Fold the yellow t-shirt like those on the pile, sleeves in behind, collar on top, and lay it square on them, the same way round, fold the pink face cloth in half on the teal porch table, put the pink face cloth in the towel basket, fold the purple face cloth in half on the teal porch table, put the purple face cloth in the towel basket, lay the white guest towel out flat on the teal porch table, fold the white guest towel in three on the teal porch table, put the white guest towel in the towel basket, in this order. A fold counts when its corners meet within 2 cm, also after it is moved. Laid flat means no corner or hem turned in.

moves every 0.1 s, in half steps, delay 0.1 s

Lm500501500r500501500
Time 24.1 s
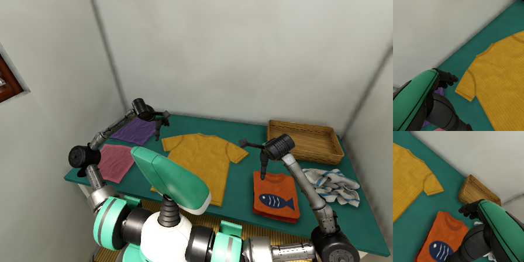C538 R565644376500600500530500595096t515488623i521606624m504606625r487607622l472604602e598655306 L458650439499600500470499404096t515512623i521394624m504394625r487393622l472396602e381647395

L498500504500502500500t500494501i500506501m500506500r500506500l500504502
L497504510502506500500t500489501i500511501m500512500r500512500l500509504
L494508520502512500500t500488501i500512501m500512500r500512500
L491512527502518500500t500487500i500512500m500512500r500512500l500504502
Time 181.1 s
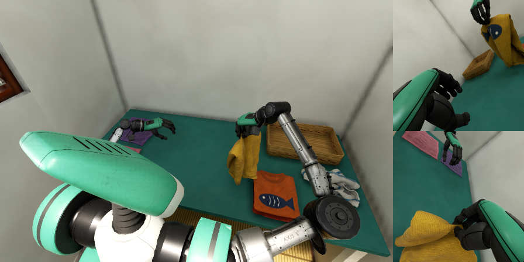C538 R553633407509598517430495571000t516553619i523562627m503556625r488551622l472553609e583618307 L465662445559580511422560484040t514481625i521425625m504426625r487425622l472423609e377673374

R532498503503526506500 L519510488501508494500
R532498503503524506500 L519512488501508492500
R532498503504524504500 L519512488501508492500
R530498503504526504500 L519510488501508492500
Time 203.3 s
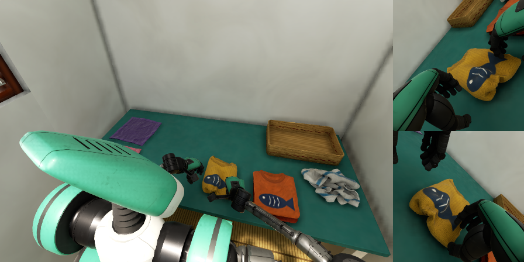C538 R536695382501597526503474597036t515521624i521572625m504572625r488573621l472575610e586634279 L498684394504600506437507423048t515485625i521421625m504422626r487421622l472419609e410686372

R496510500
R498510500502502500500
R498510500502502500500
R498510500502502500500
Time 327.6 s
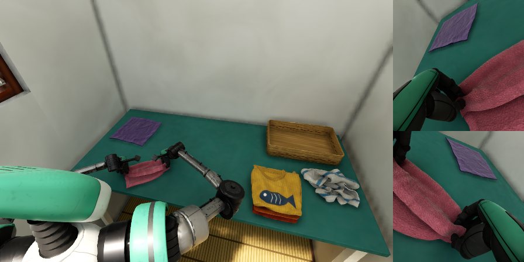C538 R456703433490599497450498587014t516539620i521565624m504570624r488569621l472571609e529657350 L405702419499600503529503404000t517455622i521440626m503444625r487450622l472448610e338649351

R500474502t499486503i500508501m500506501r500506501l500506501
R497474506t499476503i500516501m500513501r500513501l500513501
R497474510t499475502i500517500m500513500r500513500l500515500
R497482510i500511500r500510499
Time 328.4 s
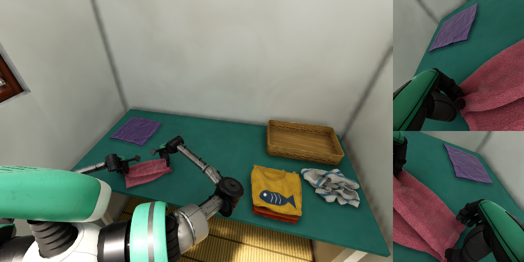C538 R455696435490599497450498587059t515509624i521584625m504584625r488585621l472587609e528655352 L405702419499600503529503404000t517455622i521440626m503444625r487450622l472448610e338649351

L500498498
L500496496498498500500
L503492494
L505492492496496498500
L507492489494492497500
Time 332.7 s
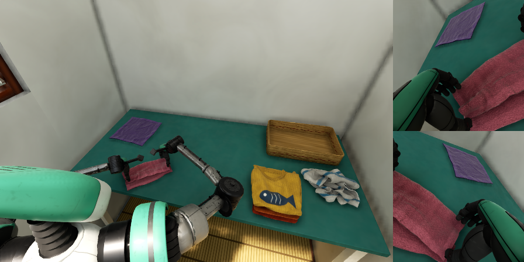C538 R455696435490599497450498587059t515509624i521584625m504584625r488585621l472587609e528655352 L410696411499600503539503408060t515491624i521416625m504416625r487416622l472413609e341648353

L487502511496498498500t500488500i500512500m500512500r500512500l500512500
L483502514494496497500t500489500i500512500m500512500r500512500l500511500
L480502518492496495500t500490500i500512500m500512500r500513500l500512500
L478504520490496495500t500490500i500512500m500512500r500513500l500512500
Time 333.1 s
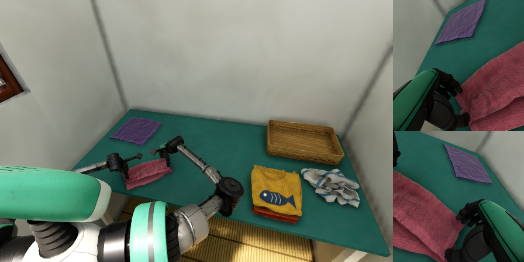C538 R455696435490599497450498587059t515509624i521584625m504584625r488585621l472587609e528655352 L407697414501600499541498409034t515479624i521429626m504429625r487429622l472427609e340649352

L476506520488494495500t500490500i500506500m500510500r500506500l500507500
L478508518486494495500t500494500i500506500m500505500r500505500l500505500
L485516515486494495500t500496500m500502500
L491520509490494495500t500499500i500502500
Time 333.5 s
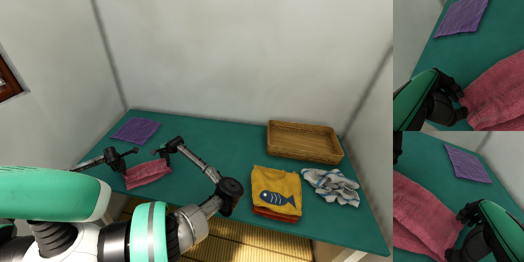C538 R455696435490599497450498587059t515509624i521584625m504584625r488585621l472587609e528655352 L402698417505599490545488411014t515469625i521439626m504440625r487439622l472437609e340649352

L496522504494496497500t501493498i500504498m500503499
L498520500t500498500i500501500m500501500e500502500
L500516498
L500510500
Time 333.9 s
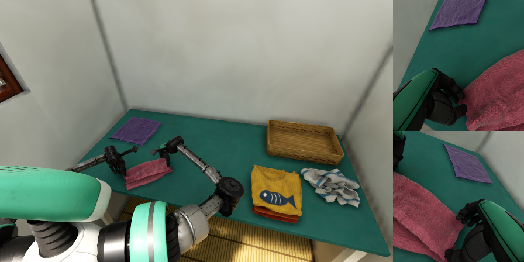C538 R455696435490599497450498587059t515509624i521584625m504584625r488585621l472587609e528655352 L402703418507599486547484413008t515465624i521442625m504441625r487440622l472438609e340650352

L500506500
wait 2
Li500499500
hold
L500502498
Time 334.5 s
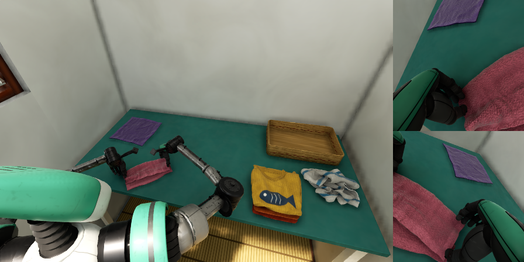C538 R455696435490599497450498587059t515509624i521584625m504584625r488585621l472587609e528655352 L402704418507599486547484413010t515466625i521441625m504441625r487440622l472438609e340651352

L500504498
hold
L500504500
Li500499500m500499500
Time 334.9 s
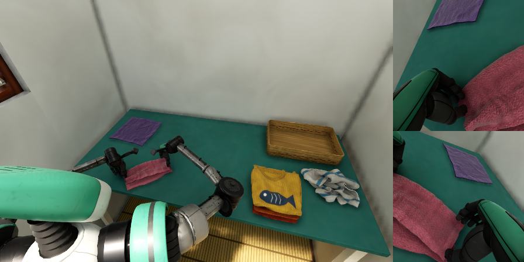C538 R455696435490599497450498587059t515509624i521584625m504584625r488585621l472587609e528655352 L402705418507599486547484413010t515466625i521441625m504441625r487440622l472438609e340651352

hold
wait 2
L500502498502500500500t500503500i500494500m500495501r500496500l500497500
L503502494508502503500m500494501
L505502490510502505500t500505500i500492500m500492501r500495500l500495500
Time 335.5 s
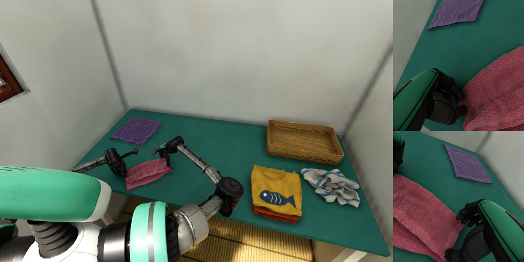C538 R455696435490599497450498587059t515509624i521584625m504584625r488585621l472587609e528655352 L402705418506599489546487412014t515468625i521438625m504438625r487437622l472435609e340651351

L505502490508500505500t500505500i500491501m500491501r500496500l500496500
L505504490506500503500t500505500i500492500m500492500r500496500l500496500
L505504490504500502500t500506500i500491500m500491500r500495500l500495500
L503502490504500502500t500505500i500492500m500492500r500495500l500495500
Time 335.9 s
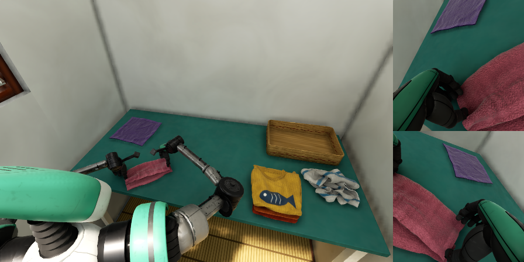C538 R455696435490599497450498587059t515509624i521584625m504584625r488585621l472587609e528655352 L403705416503600494546493412028t515473624i521430625m504430625r487432622l472430609e340652351

L505502492t500508500i500491500m500491500r500494500l500494500
L503504492502500500500t500508500i500492500m499492500r500495500l500495500
L505504492504500502500t500511500i500491500m499491500r500494500l500494500
L505502492t500511499i500492500m500491500r500494500l500494500
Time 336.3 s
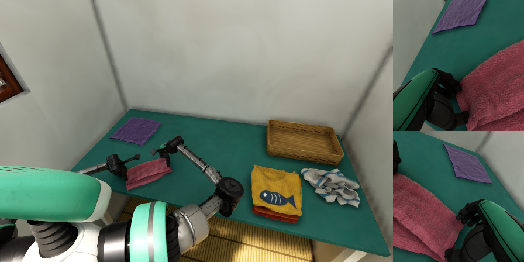C538 R455696435490599497450498587059t515509624i521584625m504584625r488585621l472587609e528655352 L404705414502600496546496411043t515480624i521422624m504422624r487425622l472423610e339652351

L505502490t501513499i500491500m500491500r500494500l500494500
L503504490502500500500t501514500i501491501m500491501r500494500l501494500
L503504492t501515500i501490500m500491500r500494500l501495500
L505504492t501516500i501489500m500490500r500494500l500494500
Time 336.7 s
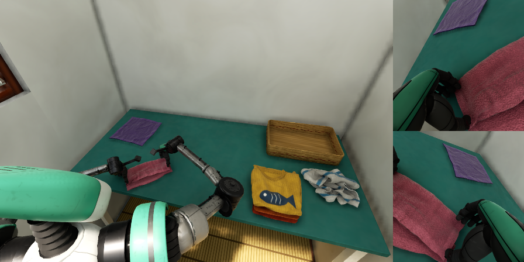C538 R455696435490599497450498587059t515509624i521584625m504584625r488585621l472587609e528655352 L404705413502600498546497411061t515490624i521414625m504414625r487417622l473415610e339652351

L505504492t501515499i500490499m500490500r500495499l501498500
L505502492502500502500t500512499i500491499m500490500r500493499l500496499
L505502492t500500501l500495498
L505502492t499497501i500493500m500493500r500493500l499492497
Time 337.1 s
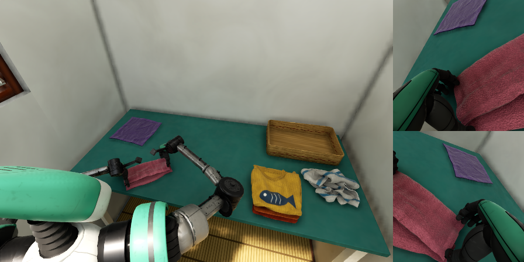C538 R455696435490599497450498587059t515509624i521584625m504584625r488585621l472587609e528655352 L405706411501600499546499411088t515505623i521403624m504402624r487410621l473410609e340653351

L503502492
L503502492500500500500t500502501i500494500m500494500r500493500l500495498
L503502492
L505502492t500506500i500495499m500495500r500494500l500495498
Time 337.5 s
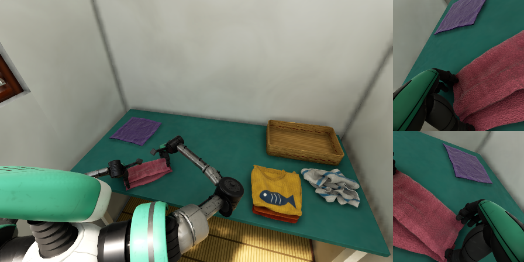C538 R455696435490599497450498587059t515509624i521584625m504584625r488585621l472587609e528655352 L406706409500600499546499411094t515504625i521396624m504395624r487402621l472402606e340653351

L505502492500500500500i500498500
L503502494m500500501
Li500502501m500502501
Li500503501m500504501
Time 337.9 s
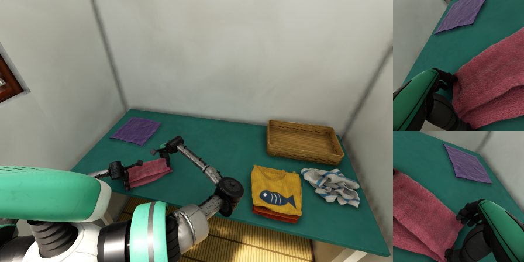C538 R455696435490599497450498587059t515509624i521584625m504584625r488585621l472587609e528655352 L407706409500600500546500411096t515508624i521395624m504393625r487399621l472400605e340653351

Li500503501m500505501
Li500504501m500506501
Li500504501m500506501
Li500504501
L500500500500500500500m500504500
L500492500i500503501m500504500
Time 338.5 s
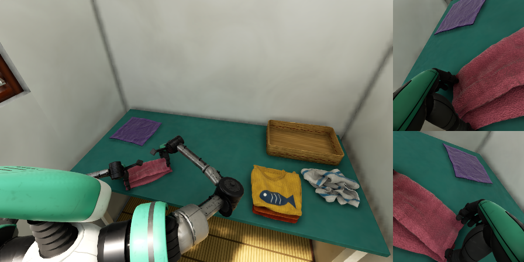C538 R455696435490599497450498587059t515509624i521584625m504584625r488585621l472587609e528655352 L406706409500600500547500411095t515508624i521398625m504398625r487399621l472400605e340653351

L500484498t500499500i500503501m500503500r501501500l500501500
L500476498t500494500i500507500m500505500r501507500l500505502
L500470500500502500500t500488500i500511500m500509500r500512500l500509504
L500470504502504500500t500488500i500509499m500512500r500512500
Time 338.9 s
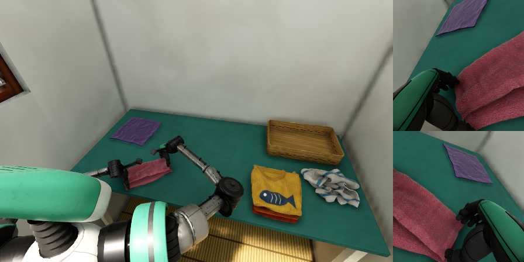C538 R455696435490599497450498587059t515509624i521584625m504584625r488585621l472587609e528655352 L407701408500600500546500411081t515502625i521407626m504405625r488406621l473407608e339652351

L499472508504504502500t500489500i500509500m500511500r500505500l500506501
L497480508i500502500m500502500r500505500l500503501
L500490504502502500500t501479499i500511500m500505500l500502500
Lt501500500i500499500m500501500
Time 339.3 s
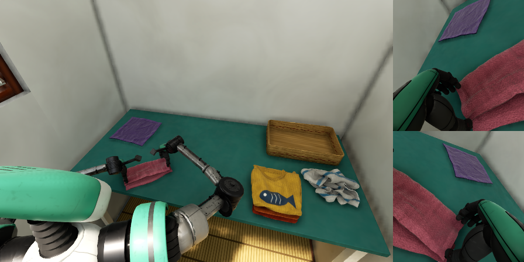C538 R455696435490599497450498587059t515509624i521584625m504584625r488585621l472587609e528655352 L406697410499600502544502410058t515488625i521415626m504414625r488414621l473412609e339650351

Lt501488498i500508499m500506499
Lt499508500i500498500m500500499
L500502498502498500500t499509500i500496500m500497500r500498500l500498500
L502504498504498502500t499517501i500488500m500490501r500492500l500493498
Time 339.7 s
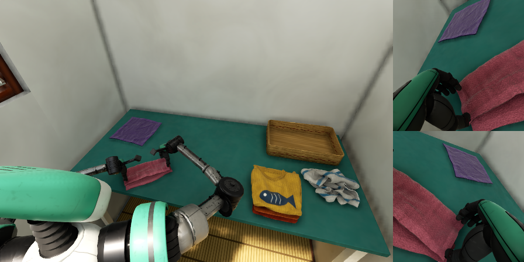C538 R455696435490599497450498587059t515509624i521584625m504584625r488585621l472587609e528655352 L406697410499600503544503410056t515488624i521417626m504416625r488414621l472412609e339650351

L504508498506496505500t500512500i500490500m500491501r500492500
L506512499508494505500m500494500l500495498
L506516497510492505500
L504518496510492505500
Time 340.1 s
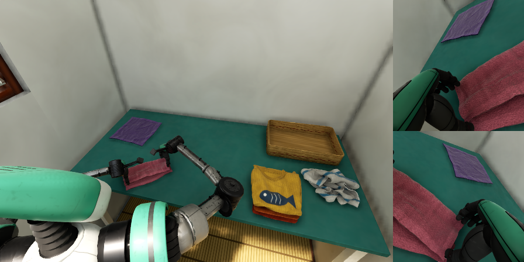C538 R455696435490599497450498587059t515509624i521584625m504584625r488585621l472587609e528655352 L407700410495600508548509413077t515499624i521407626m504407625r487407621l472405607e341652352

L502520498506494503500
L500520500l500501500
L498514500e502500500
L500510500l500501501
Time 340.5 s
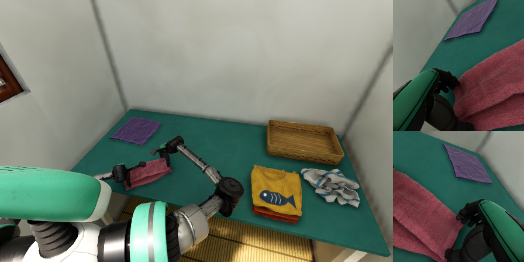C538 R455696435490599497450498587059t515509624i521584625m504584625r488585621l472587609e528655352 L407704410494599510550512414078t515500624i521407626m504407625r487407621l472406607e343653352

Ll500501501
hold
Ll500499500
hold
hold
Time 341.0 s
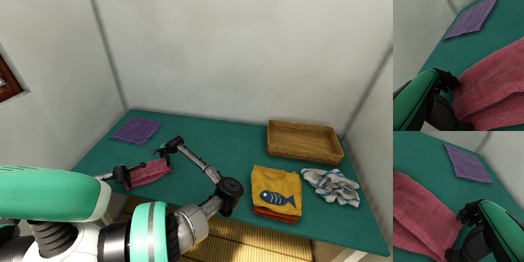C538 R455696435490599497450498587059t515509624i521584625m504584625r488585621l472587609e528655352 L407705410494599510550512414078t515500624i521407626m504407625r487407621l473406608e343653352

L500500500
L500502500
hold
L500504500
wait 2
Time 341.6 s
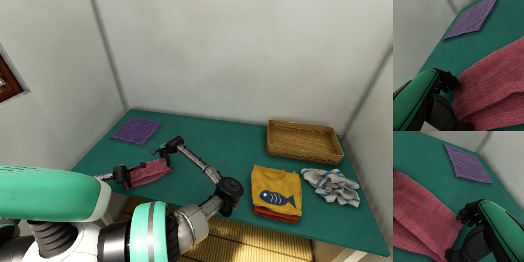C538 R455696435490599497450498587059t515509624i521584625m504584625r488585621l472587609e528655352 L407705410494599510550512414078t515500624i521407626m504407625r487407621l473406608e343654352

L498502498
hold
L500502500
hold
hold
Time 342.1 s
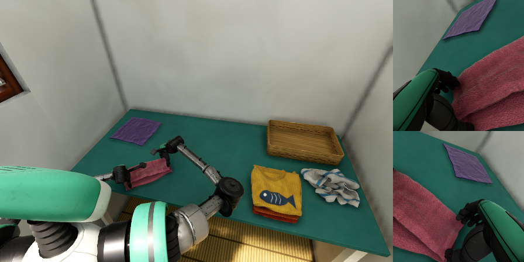C538 R455696435490599497450498587059t515509624i521584625m504584625r488585621l472587609e528655352 L407705410494599510550512414078t515500624i521407626m504407625r487407621l473406608e343654352

hold
L500502498502500502500t500498500r500503500l500502501
L500502496t500490501i500504500m500503500r500505500l500503501
L502502496504502502500t501477500i500510501m500506500l500503501
L502504496t502464496i500518500m500510499r500503500l500502501
L500504496t503461491i499521498m500512498r500504500l500503501
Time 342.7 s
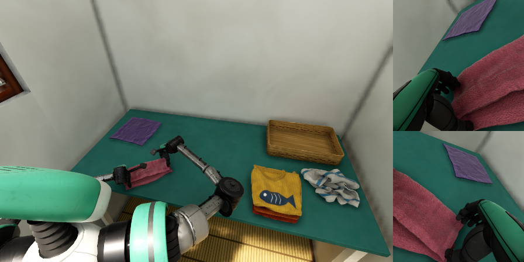C538 R455696435490599497450498587059t515509624i521584625m504584625r488585621l472587609e528655352 L408705409493599512549513414059t515486625i521414626m504411625r488411621l473410609e343654352

L500500496t502474492i500518497m500515498r500509500l500509500
L502498496t501491497i500509498m500509500r500507500l500507500
L502498496502500502500t499513504i500495500m500500501r500502500l500501499
L502500496t498525506i500491501r500502500l500501500
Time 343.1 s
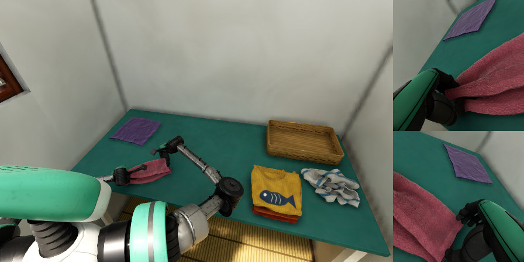C538 R455696435490599497450498587059t515509624i521584625m504584625r488585621l472587609e528655352 L408706408493599512549514414012t517456618i521433624m504426624r488419621l473418609e343654352

L502500496502500500500t498532505i500485501m500491501r500497500l500496500
L503500494502500500500t499516503i500496501m500500501r500504500l500504500
L503500494t499512501i500495501m500497501r500498500l500499500
L503502494502500502500i501500500m500501500r500501500l500501500
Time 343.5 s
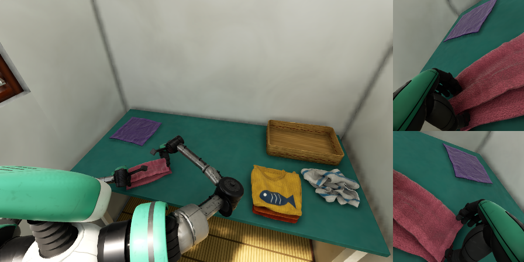C538 R455696435490599497450498587059t515509624i521584625m504584625r488585621l472587609e528655352 L409705408492599514549516414048t515483624i521421625m504420625r488420622l473418609e344654352

L503504494i500499500
L503504494
Lt500505500
Lt500506500
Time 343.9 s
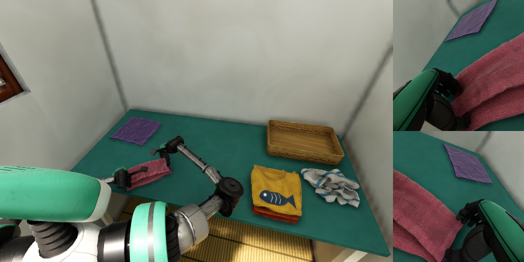C538 R455696435490599497450498587059t515509624i521584625m504584625r488585621l472587609e528655352 L409705407491599514549517414051t515485624i521420625m504420625r488419622l473417609e344654352

hold
hold
L502500496513500507500
L503500494525500512500
L505500492525500514500t500504501
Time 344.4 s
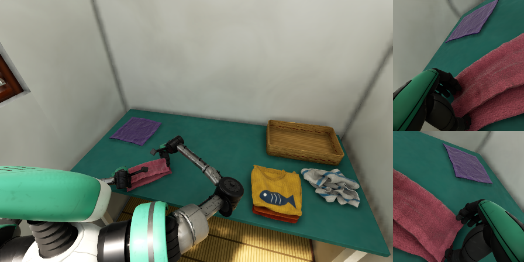C538 R455696435490599497450498587059t515509624i521584625m504584625r488585621l472587609e528655352 L409704407488597520548523416053t514487624i521420625m504420625r488419622l473417609e345654352

L503500492521500512500
L502490496513500509500t501504501
L500480502504500502500t501507500i500497500m500497500r500497500l500497500
L497476514488504495500t501508500i500496500m500496500r500496500l500496500
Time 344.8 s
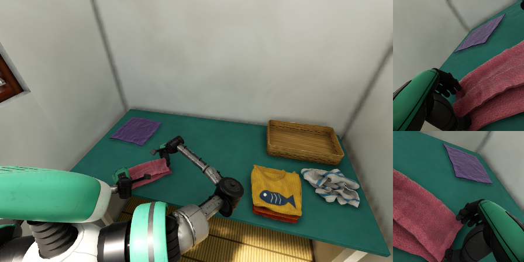C538 R455696435490599497450498587059t515509624i521584625m504584625r488585621l472587609e528655352 L409702406482593532546537419055t515489625i521419625m504420625r488419622l473417609e347654353

L494478524475506488500t500502500e478478498
L490482525471506483500t500498500
L486486523471506483500
L488490519473506486500
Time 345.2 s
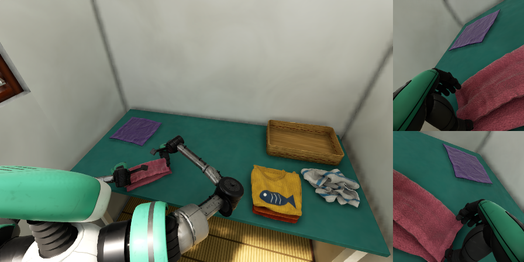C538 R455696435490599497450498587059t515509624i521584625m504584625r488585621l472587609e528655352 L408698410492598516546518413062t515493625i521416625m504416625r488415622l472413609e342651352

L491492515479504488500
L495494508489502493500
hold
hold
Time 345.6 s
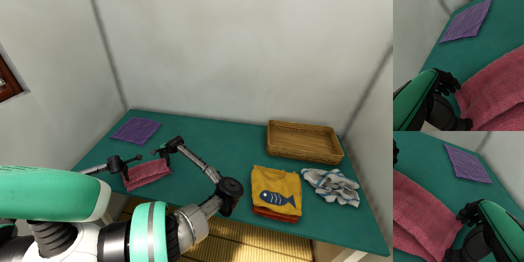C538 R455696435490599497450498587059t515509624i521584625m504584625r488585621l472587609e528655352 L407697412499600503544503410061t516492625i521416625m504416625r488415622l473413609e340650352

L500500500
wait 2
L498500500
L498502500
L498502500498500500500
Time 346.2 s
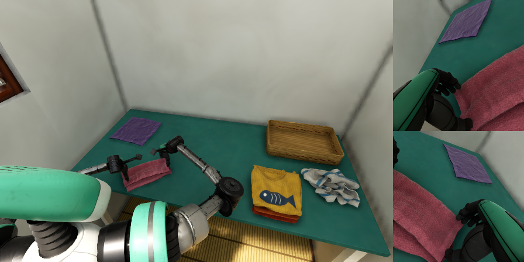C538 R455696435490599497450498587059t515509624i521584625m504584625r488585621l472587609e528655352 L407697412499600503544503410061t516491625i521416625m504416625r488415622l473413609e340650352

L500500500
hold
hold
L500502496t499496500i500505500m500505500r500505500l500504500
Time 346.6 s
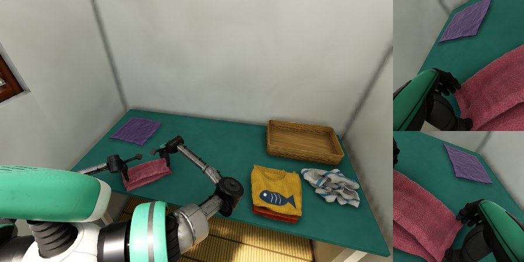C538 R455696435490599497450498587059t515509624i521584625m504584625r488585621l472587609e528655352 L407698412499600502544502410061t516491625i521416625m504416625r488415622l473413609e340650352

L501504492t499491500
L501508488500498502500t500496500i500505500m500505500r500505500l500504500
L501510486500496502500t500497500i500504500m500504500r500504500l500503500
L501514484500494500500t500498499i500502500m500501500l500504500
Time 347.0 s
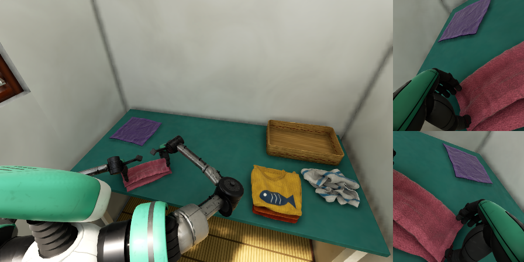C538 R455696435490599497450498587059t515509624i521584625m504584625r488585621l472587609e528655352 L407699410498600502545503411049t515486625i521422625m504422625r488421622l473418610e340651351

L501518486500494500500t501485497i500508499m500504499
L501518492500496500500t500498500i500501500m500501500
L500516496t501491499i500506499m500504499
L500514498t500506501i500497500m500499500
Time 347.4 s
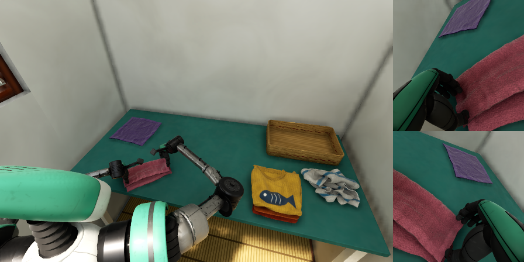C538 R455696435490599497450498587059t515509624i521584625m504584625r488585621l472587609e528655352 L407703408498600502548503412038t515478624i521426625m504425625r488423622l473421610e341653351

L498512500t500501500i500501500m500502500r500503500l500501500
L498506504t499500500m500500501r500504500l500503500e500496502
L495500506t500490499i500506500m500502500r500507500l500507500
L495498506t500497500i500503500m500503500r500504500l500503500
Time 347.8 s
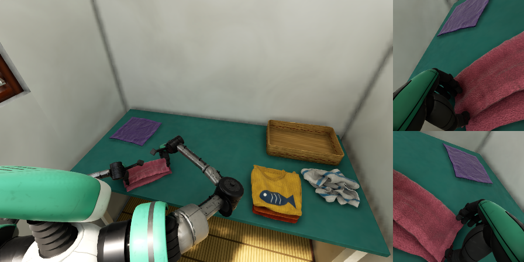C538 R455696435490599497450498587059t515509624i521584625m504584625r488585621l472587609e528655352 L407705409498600502548503412035t515476624i521428625m504426625r488427622l472425610e341653351

L495498508t500498500i500504500m500505500r500505500l500504500
L497498508t500499500i500504500r500505500l500504500
L497498508m500504500r500505500
L497498506i500504500m500505500r500505500l500505500
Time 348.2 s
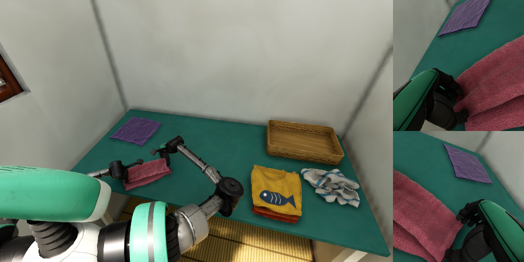C538 R455696435490599497450498587059t515509624i521584625m504584625r488585621l472587609e528655352 L406704410498600502548503412026t515473624i521433625m504431625r488433622l472430610e341653351

L495498506t500498500i500504500r500505500l500505500
L495500506t500498501i500504500m500505500r500504500l500506500
L497500506t500498501i500504500m500505500r500505500l500506500
L497500506t500497500i500504500m500505500r500505500l500506500
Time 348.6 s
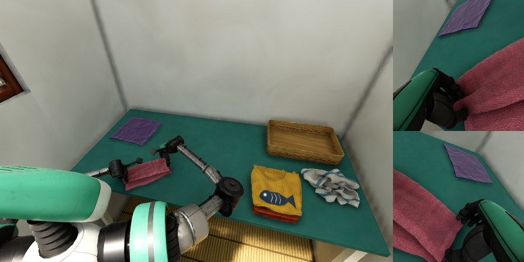C538 R455696435490599497450498587059t515509624i521584625m504584625r488585621l472587609e528655352 L405704412498600502548503412019t515472624i521438625m504437625r488439622l472437610e340653351

L497498506t500495500i500504500m500505500r500505500l500506500
Lt500495500i500504500m500505500r500505500l500506500
Lt500495500i500504500m500505500r500505500l500506500
L498500500t500495500i500504500m500505500r500505500l500506500
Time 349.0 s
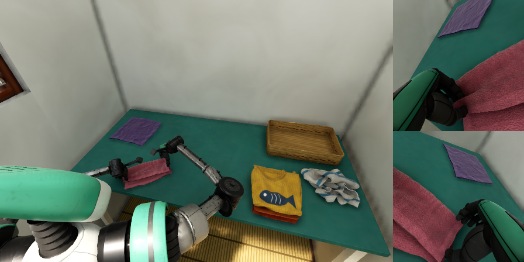C538 R455696435490599497450498587059t515509624i521584625m504584625r488585621l472587609e528655352 L405704413498600502548503412009t515467625i521443625m504443625r488445622l472444610e340653351

Lt500495500i500505500m500505500r500505500l501506499
L500494500t500494500i500505500m500505500r500505500l501505499
L500486498t500493500i500506500m500506500r500505500
L505482494t500491499i500507499m500506499
